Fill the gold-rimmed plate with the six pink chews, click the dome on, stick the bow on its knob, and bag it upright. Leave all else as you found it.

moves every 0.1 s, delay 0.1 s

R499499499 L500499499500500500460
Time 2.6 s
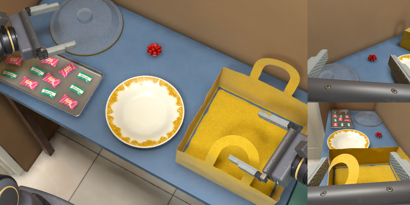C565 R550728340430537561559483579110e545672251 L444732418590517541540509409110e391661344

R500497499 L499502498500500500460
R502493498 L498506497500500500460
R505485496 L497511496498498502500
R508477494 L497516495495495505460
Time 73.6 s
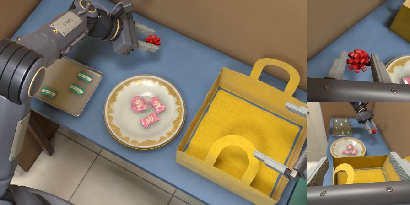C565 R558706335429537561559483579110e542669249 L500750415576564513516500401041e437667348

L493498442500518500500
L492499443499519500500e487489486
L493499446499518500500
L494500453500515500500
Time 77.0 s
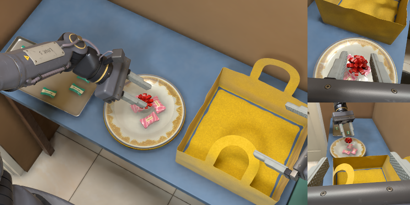C565 R558706335429537561559483579110e542669249 L495747374574565483478500402033e421656334

hold
hold
L499501500
L499504500
L499505499
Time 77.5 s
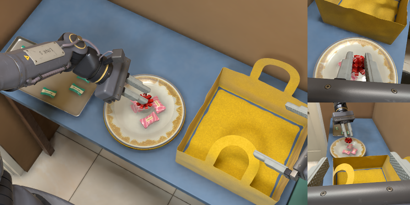C565 R558706335429537561559483579110e542669249 L495748374574565483478500402020e421656334

L499506499
L499504500
L498503500
hold
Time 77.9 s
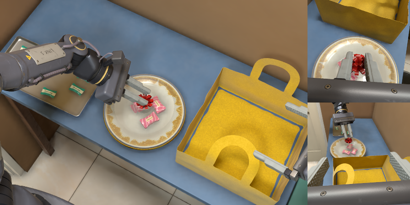C565 R558706335429537561559483579110e542669249 L495749374575564483478500403020e422657335

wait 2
L499499500
L499495500500500501535
L499494500
hold
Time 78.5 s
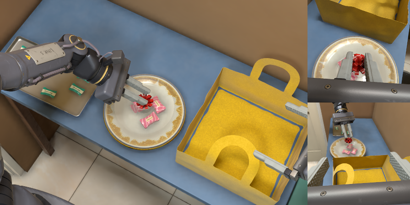C565 R558706335429537561559483579110e542669249 L495749374575565483478500402020e421657335

L499499499
hold
hold
L499500500
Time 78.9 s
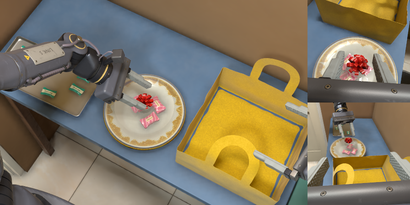C565 R558706335429537561559483579110e542669249 L495748374574565483478500403055e421656335

L499505500
L499511500500500501500e511503502
L499518499501500503500
L499521499501501505500
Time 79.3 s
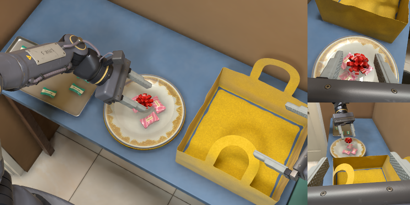C565 R558706335429537561559483579110e542669249 L495750374574565483478500402056e423657335

L499519500501500504500
L499514500501500502500
L499507499
hold
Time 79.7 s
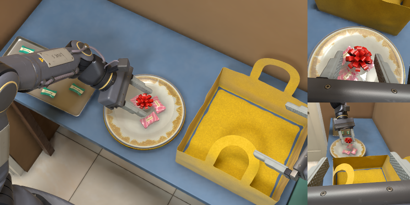C565 R558706335429537561559483579110e542669249 L495758374570569484477500403056e428659337

L499500500
L499499500500500500497
hold
hold
hold
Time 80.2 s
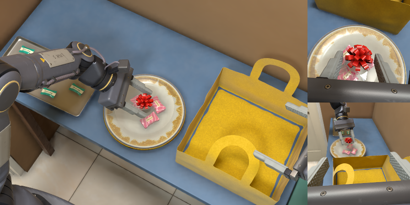C565 R558706335429537561559483579110e542669249 L495759374570569484477500403053e429659338

L499500500500500500497
hold
L499499499500500500497
L499499499
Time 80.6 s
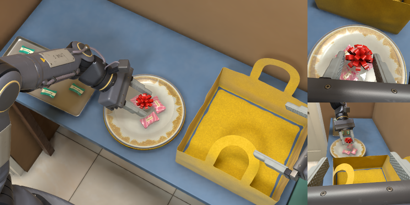C565 R558706335429537561559483579110e542669249 L495759374570570484477500403047e429659338

L499499500500500500497
L499500500
L499500500500500500497
hold
L499500499500500500497
L499500499500500500497
hold
